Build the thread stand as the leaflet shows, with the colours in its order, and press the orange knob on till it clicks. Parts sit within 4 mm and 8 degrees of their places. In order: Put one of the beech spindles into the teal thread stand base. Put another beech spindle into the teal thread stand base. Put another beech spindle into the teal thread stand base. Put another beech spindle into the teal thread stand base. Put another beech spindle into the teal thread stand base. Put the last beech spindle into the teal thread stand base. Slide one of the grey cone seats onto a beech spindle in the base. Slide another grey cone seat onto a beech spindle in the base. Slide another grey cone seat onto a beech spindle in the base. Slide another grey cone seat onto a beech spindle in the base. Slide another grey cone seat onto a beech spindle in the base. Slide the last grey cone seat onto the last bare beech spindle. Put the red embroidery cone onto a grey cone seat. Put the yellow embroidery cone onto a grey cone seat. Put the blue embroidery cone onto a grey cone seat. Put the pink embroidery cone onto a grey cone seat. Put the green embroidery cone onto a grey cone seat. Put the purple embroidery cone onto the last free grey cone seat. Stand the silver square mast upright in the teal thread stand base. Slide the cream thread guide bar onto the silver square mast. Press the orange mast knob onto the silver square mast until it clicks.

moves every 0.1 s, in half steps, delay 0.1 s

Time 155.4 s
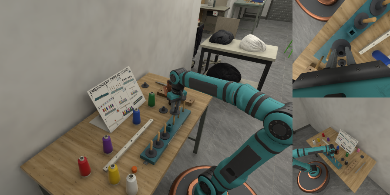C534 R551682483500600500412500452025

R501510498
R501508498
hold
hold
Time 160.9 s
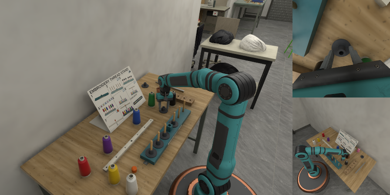C534 R538714526500600500403500477048

R500496498500500502460
R500496498500500500460
R500496498502500500474
hold
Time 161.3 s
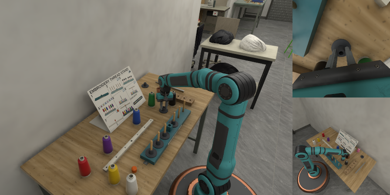C534 R538714526500600500403500477026

hold
R501498496500500500500
hold
hold
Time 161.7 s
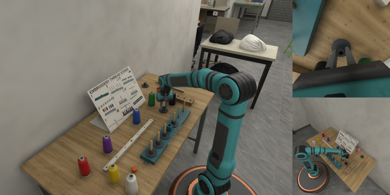C534 R538714526500600501403500477026

hold
R500482498
R503464497
R509434490
R517412481
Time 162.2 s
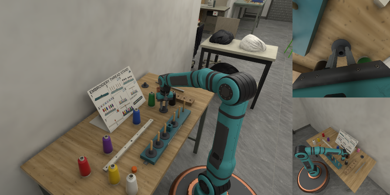C534 R538712526500600500403500477026

R531396464
R543390449
R557394433
R563402424
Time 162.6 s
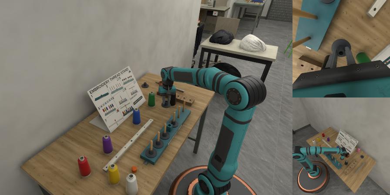C534 R541699522500600501403500477026

R568414420
R568426422
R562446428
R554468439
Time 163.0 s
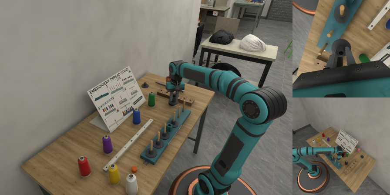C534 R553681508499600501403500477026

R539498456
R525518471
R511524486
R505518495500498500500
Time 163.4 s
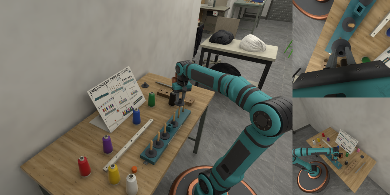C534 R561679500500600501403500477026

R502508499
hold
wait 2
R500500498
R500502498
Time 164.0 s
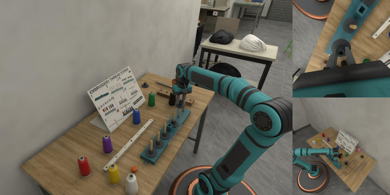C534 R561681499500600501403500476026

R500504498
R502506500
R502506500
R502510500
